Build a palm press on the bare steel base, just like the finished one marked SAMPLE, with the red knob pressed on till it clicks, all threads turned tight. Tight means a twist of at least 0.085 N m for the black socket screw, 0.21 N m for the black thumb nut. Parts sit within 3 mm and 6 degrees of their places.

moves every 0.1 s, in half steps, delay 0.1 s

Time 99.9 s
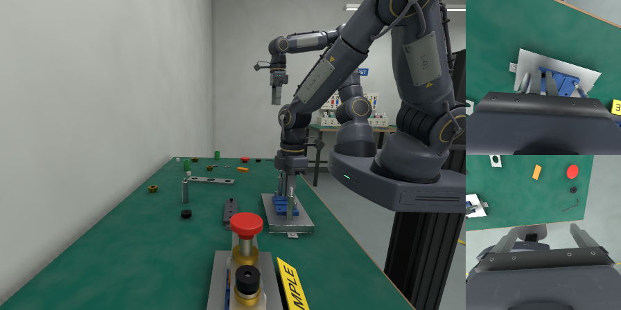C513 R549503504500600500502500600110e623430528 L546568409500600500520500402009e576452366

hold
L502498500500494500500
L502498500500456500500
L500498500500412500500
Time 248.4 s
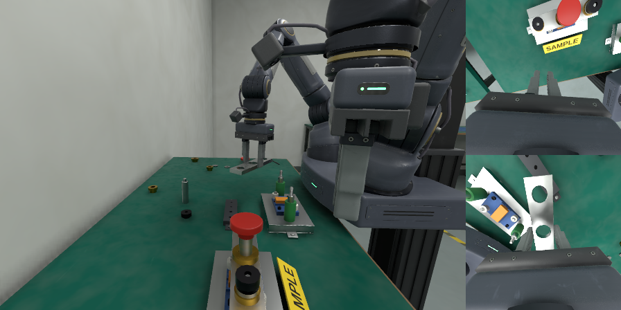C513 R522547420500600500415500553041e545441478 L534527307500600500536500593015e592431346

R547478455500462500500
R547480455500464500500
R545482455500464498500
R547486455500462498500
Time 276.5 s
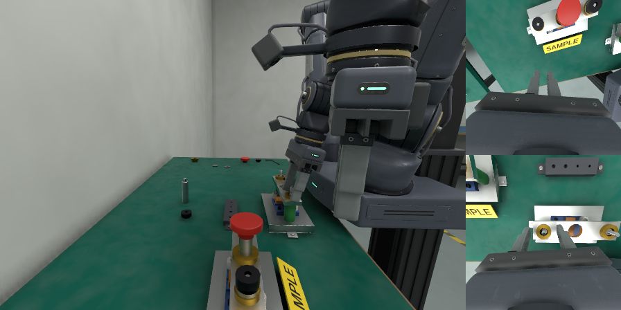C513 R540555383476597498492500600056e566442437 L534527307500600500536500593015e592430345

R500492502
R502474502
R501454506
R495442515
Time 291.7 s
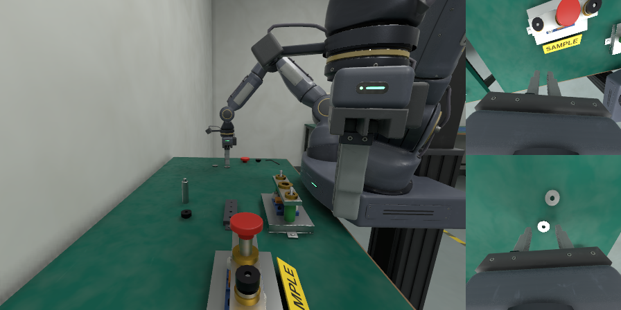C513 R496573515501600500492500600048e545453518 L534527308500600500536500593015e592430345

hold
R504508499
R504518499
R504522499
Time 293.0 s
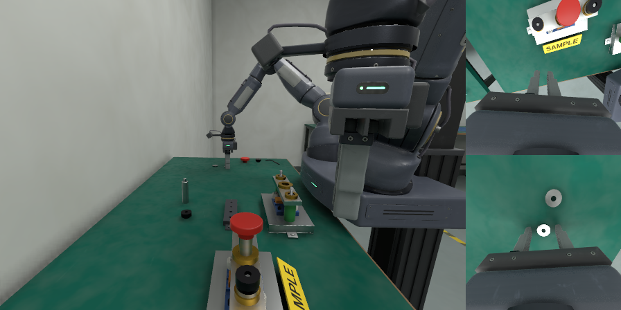C513 R496578515500600500492500600048e543456518 L534527308500600500536500593015e592430345

R502500500500500500460
R502500500500500500469
hold
hold
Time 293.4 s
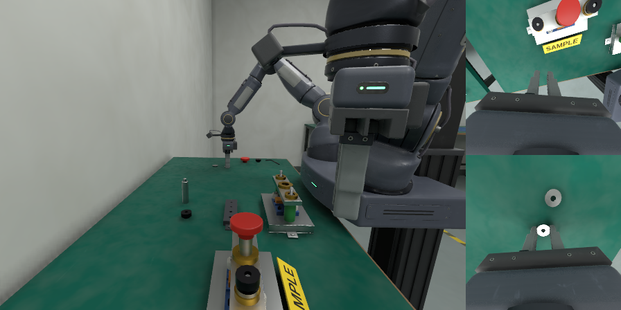C513 R497578515500600500492500600025e543456518 L534527308500600500536500593015e592430345

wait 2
R504476497
R508454488
R519446458
R534454427
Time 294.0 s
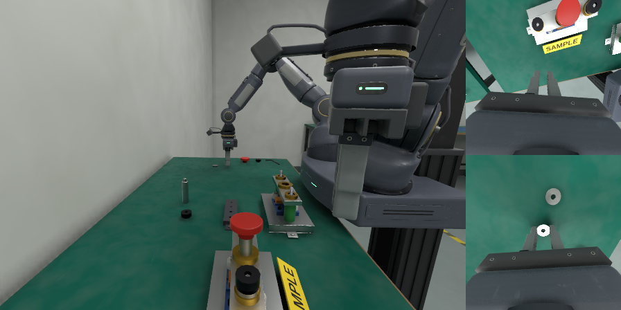C513 R497573514500600500492500600025e546452517 L534527308500600500536500593015e592430345

R543462409
R548466402
R548470404
R548470402
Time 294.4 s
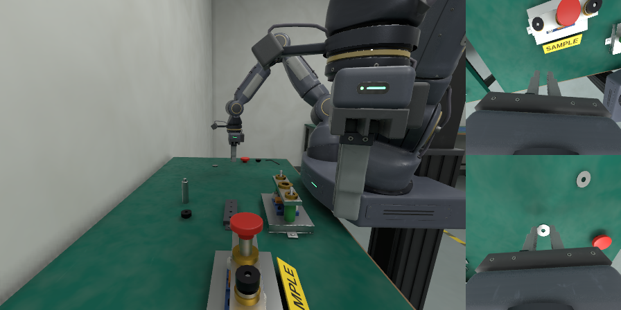C513 R505564496500600501492499600025e551443509 L534527307500600500536500593015e592430345

R547470400
R548470402
R548470402
R548470402
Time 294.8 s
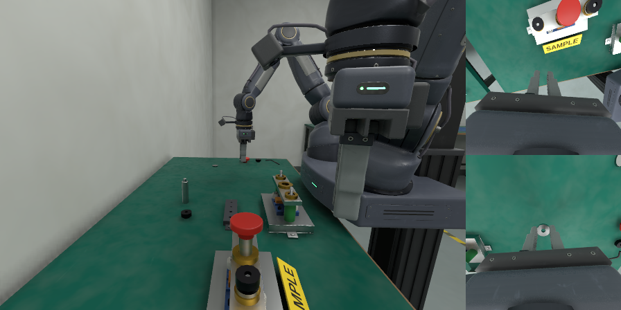C513 R515558474500600501492499600025e556437499 L534527307500600500536500593015e592430345

R548470402
R550470402
R549470400e508490464
R549470400
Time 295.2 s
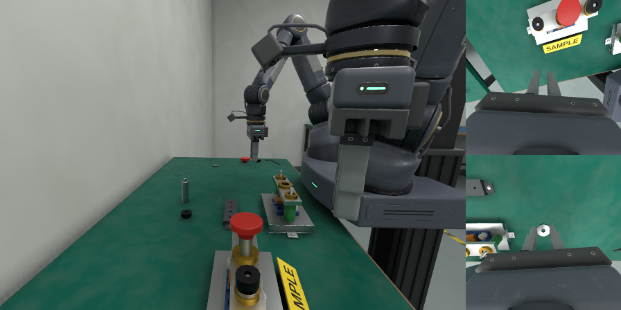C513 R525552453500600501492499600025e559433490 L534527307500600500536500593015e592430345

R547470400
R547470400
R550474402
R547480408
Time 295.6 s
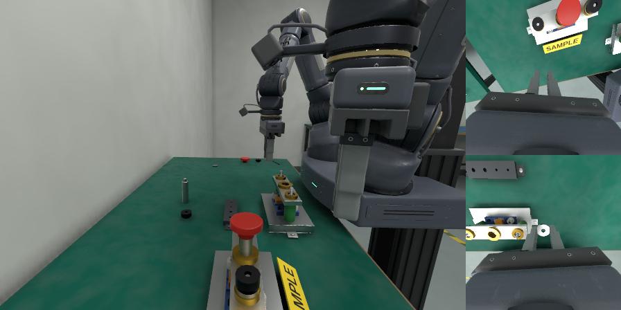C513 R534546431500600501492499600025e560432481 L534527307500600500536500593015e592430345

R532506438
R517528469
R506524491
hold
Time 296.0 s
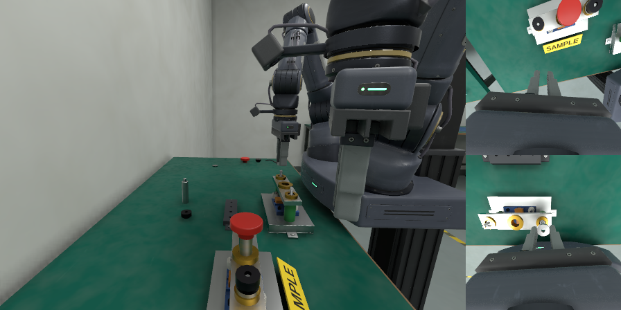C513 R541547417500600501492499600025e559433469 L534527307500600500536500593015e592430345

R501500504
hold
hold
hold
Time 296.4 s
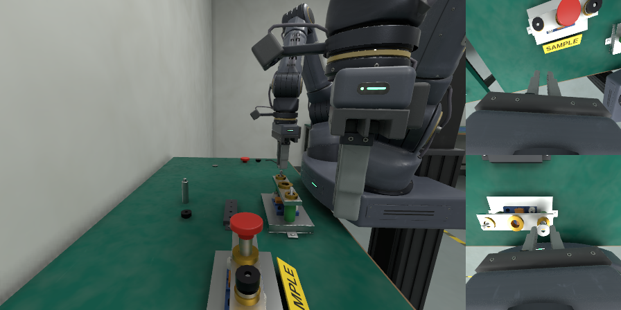C513 R541547417500600500492500600025e559433469 L534527307500600500536500593015e592430345

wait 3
R501502504
R501506504
R502510502
R502510502
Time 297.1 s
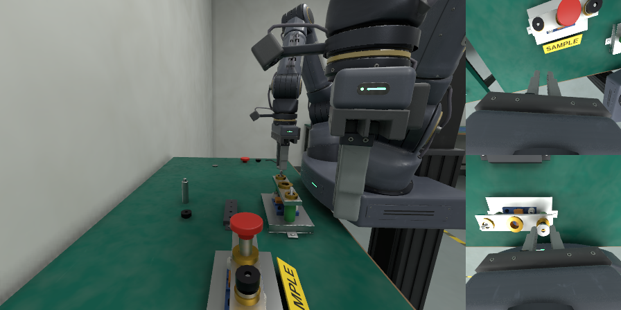C513 R541549417500600500492500600025e558433469 L534527307500600500536500593015e592430345

R502510502
R502510502
R502508502
R502508502
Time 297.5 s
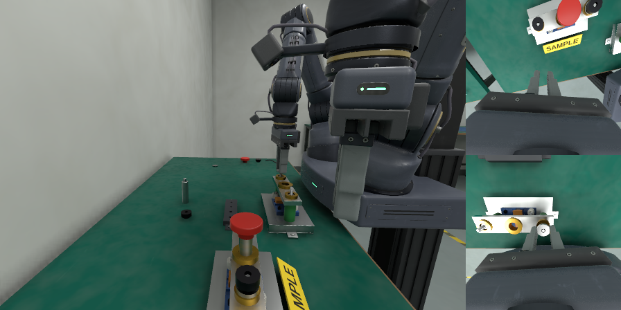C513 R541551417500600500492500600025e557434467 L534527307500600500536500593015e592430345

R502510502
R502510502
R500510502
R500510502
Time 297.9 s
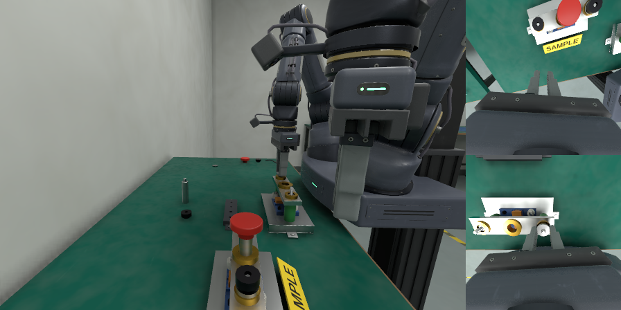C513 R541553417500600500492500600025e556435466 L534527307500600500536500593015e592430345

R503506504
R502498502
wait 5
R502500502500500500519
hold
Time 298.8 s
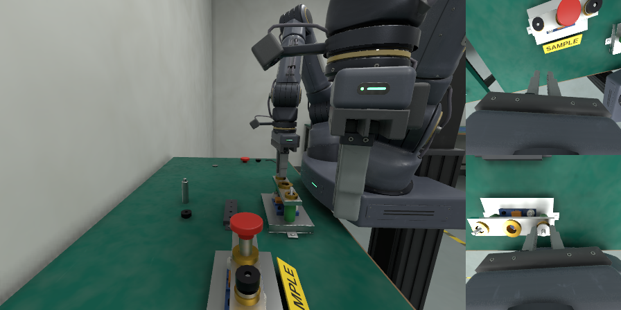C513 R541554417500600500492500600025e556435465 L534527307500600500536500593015e592430345

hold
hold
R501498504
hold
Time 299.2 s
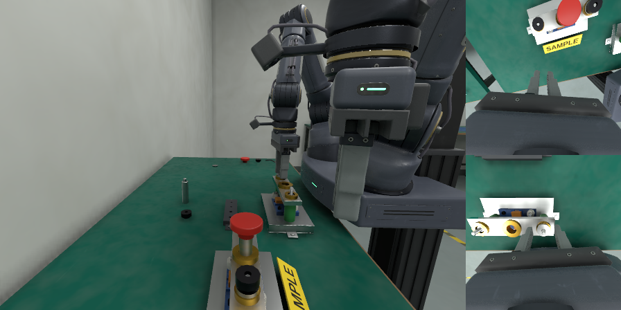C513 R541554417500600500492500600044e556435465 L534527307500600500536500593015e592430345

hold
R502482502
R502462502
R491454518
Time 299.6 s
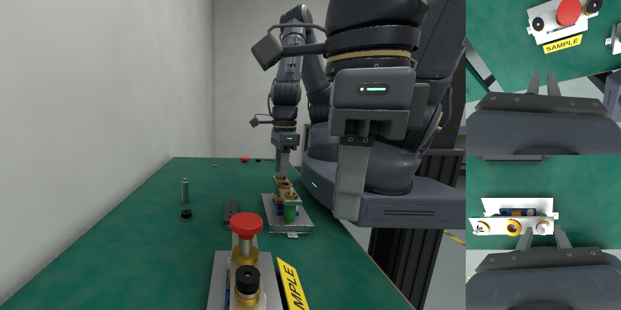C513 R541550417500600500492500600044e558434468 L534527307500600500536500593015e592430345

R477460541
R463478565
R455502581
R451516588
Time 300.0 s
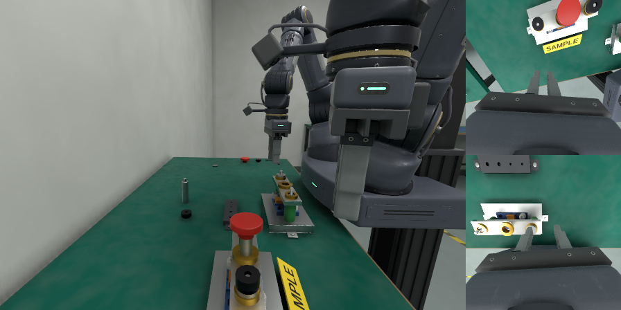C513 R534546429500600500492500600044e559432479 L534527307500600500536500593015e592430345

R447520591
R447520593
R449520590
R447520593
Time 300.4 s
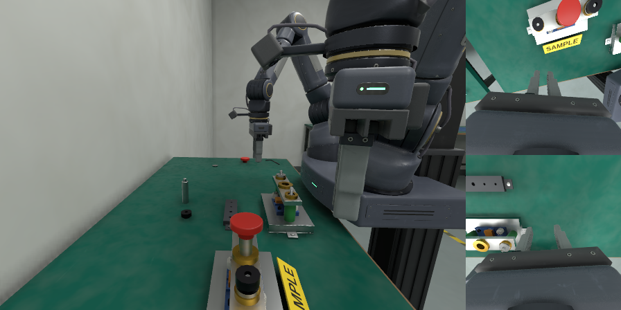C513 R522550449500600500492500600044e557434489 L534527307500600500536500593015e592430345

R447520591
R449520590
R449520592
R447520593
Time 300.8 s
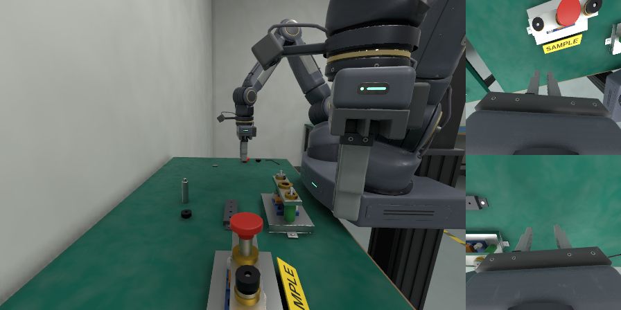C513 R512554465500600500492500600044e555436495 L534527307500600500536500593015e592430345

R447520591
R449520588
R449520588
R447520591
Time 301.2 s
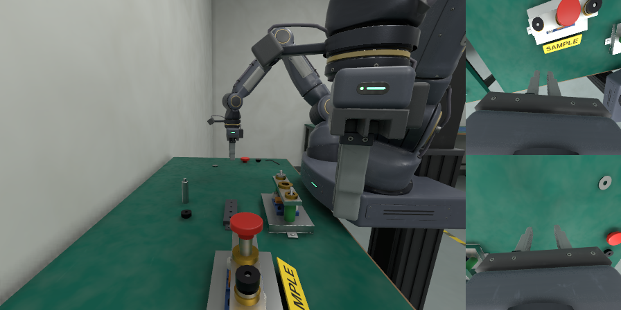C513 R501559485500600500492500600044e551441503 L534527307500600500536500593015e592430345

R449520588
R449520588
R449520588
R450524586
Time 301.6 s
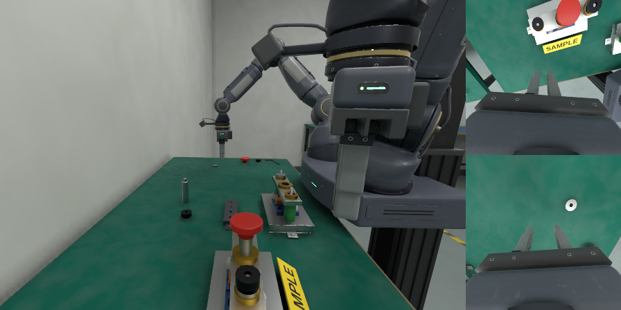C513 R490563504500600500492500600044e545448510 L534527307500600500536500593015e592430345

R452528584
R468534559
R485538529
R495528509
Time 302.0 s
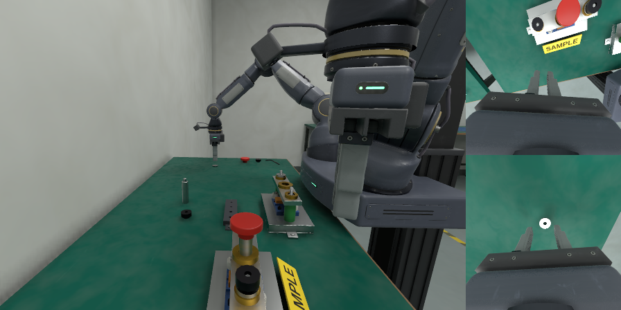C513 R481570519500600500492500600044e540458517 L534527308500600500536500593015e592430345

R500510502
hold
hold
hold
hold
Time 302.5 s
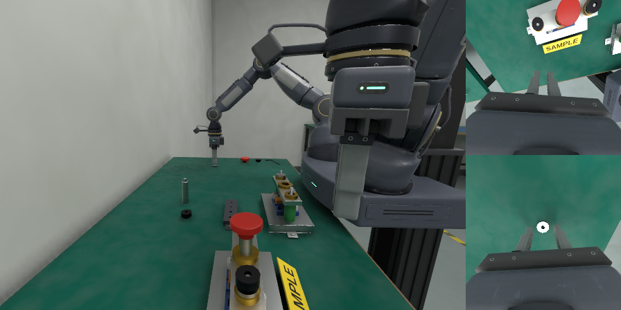C513 R481573519500600500492500600044e538460517 L534527308500600500536500593015e592430345

hold
R502498498
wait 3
R504508499
R504518499
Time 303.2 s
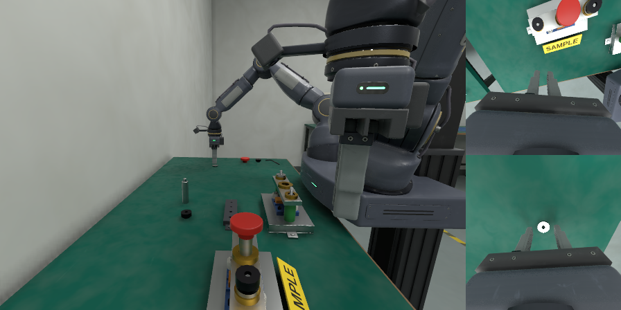C513 R481573519500600500492500600044e538461517 L534527308500600500536500593015e592430345

R504524501e494516509
R502520502
R502512500
hold
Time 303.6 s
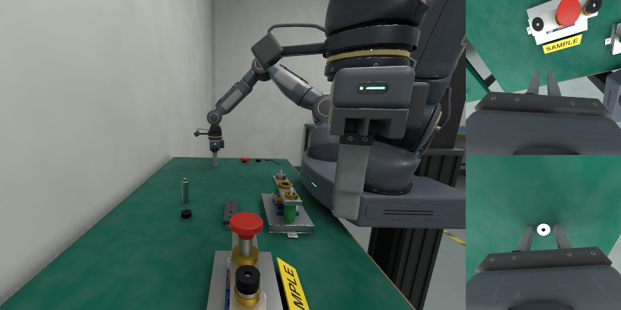C513 R481577519500600500492500600044e537463518 L534527308500600500536500593015e592430345

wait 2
R502498502500500500460
R502498502500500500460
R502498500500500500460
hold
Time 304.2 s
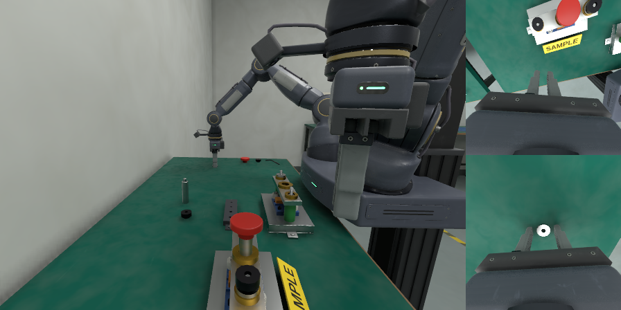C513 R481578519500600500492500600043e536463518 L534527308500600500536500593015e592430345

R502498500500500500472
hold
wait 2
R504478497
R506456489
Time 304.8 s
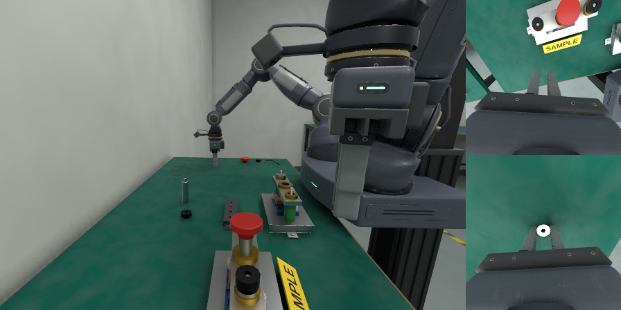C513 R481577519500600500492500600026e537462518 L534527308500600500536500593015e592430345

R519452460
R533460431
R541468411
R542474407
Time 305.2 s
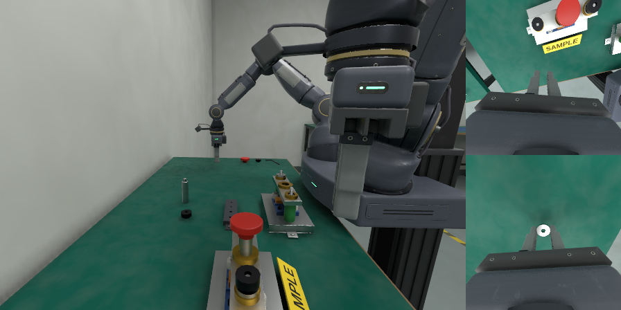C513 R485569511500600500492500600026e541455514 L534527308500600500536500593015e592430345

R546478403
R546478403
R546478403
R546478403
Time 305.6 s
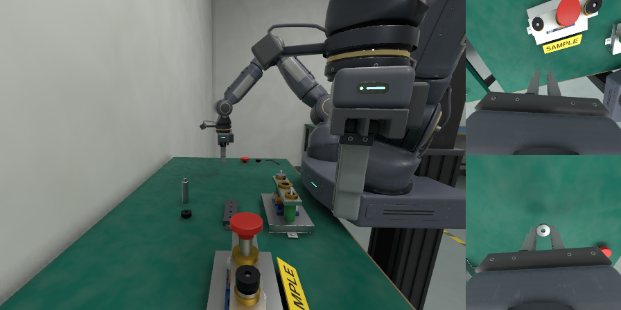C513 R494564490500600501492499600026e544447505 L534527307500600500536500593015e592430345

R546478403
R546478403
R546478403
R546478405
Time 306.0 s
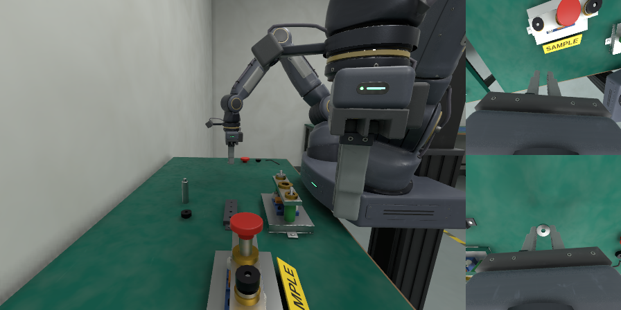C513 R504559467500600501492499600026e548440493 L534527307500600500536500593015e592430345

R546478403
R546478405
R546478403
R544480405e506494456
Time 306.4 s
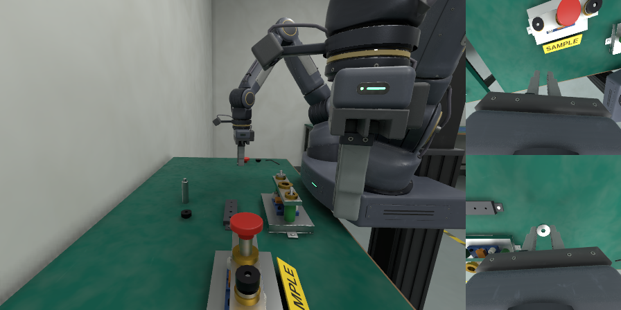C513 R512555448500600501492499600026e550438484 L534527307500600500536500593015e592430345

R544480405
R544478405
R546478405
R546478405
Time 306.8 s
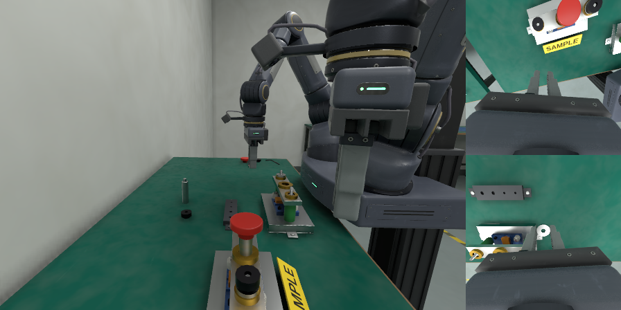C513 R521551428500600501492499600026e551437474 L534527307500600500536500593015e592430345

R544478405
R544478405498500500500
R544478407
R546478405
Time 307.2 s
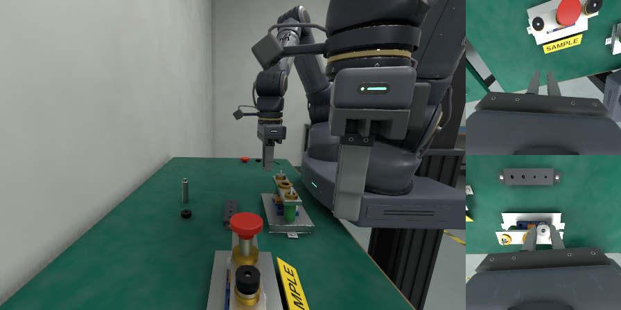C513 R530546407500600501492499600026e554437461 L534527307500600500536500593015e592430345

R546484405
R541492411
R528512442
R514530473
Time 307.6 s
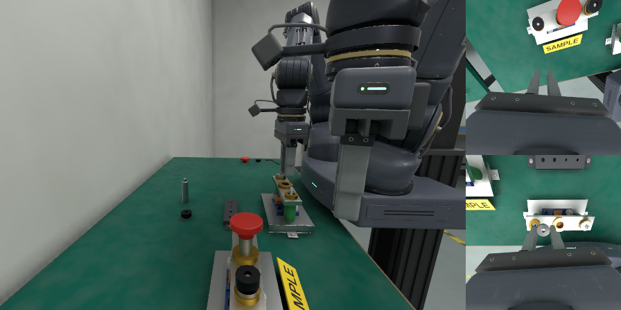C513 R539543386500600501492499600026e557440448 L534527307500600500536500593015e592430345

R503524495
hold
hold
R502498502
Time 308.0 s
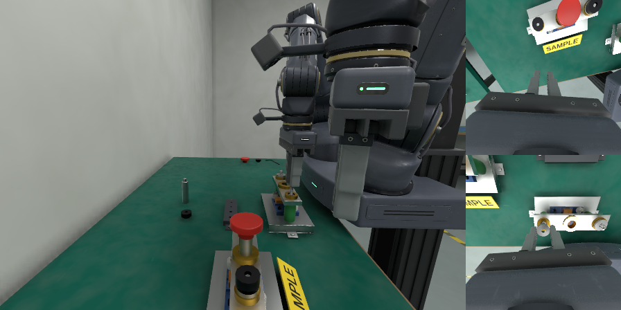C513 R541548383500600500492500600026e557442444 L534527307500600500536500593015e592430345

hold
R502504502
R502508502
R502510502
R502508502
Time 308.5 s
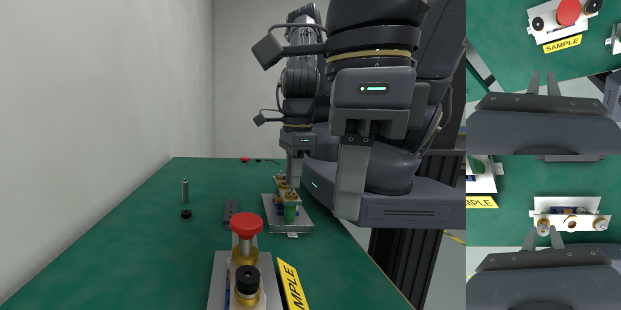C513 R541549383500600500492500600026e557443443 L534527307500600500536500593015e592430345

R501510504
R501510504
R502510502
R502510502
